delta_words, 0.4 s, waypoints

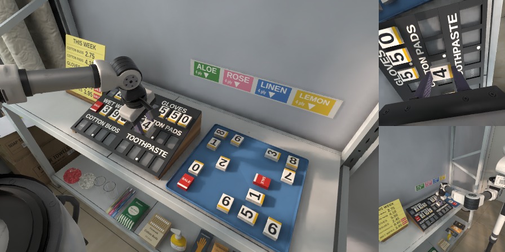R -137 466 539, 7 97 25, -50 25 -83, 45. Base. Camera 567, 2 66 75, 100 -2 0

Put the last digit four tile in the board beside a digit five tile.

R left 1 down 8 away 3 close 6 B500500500
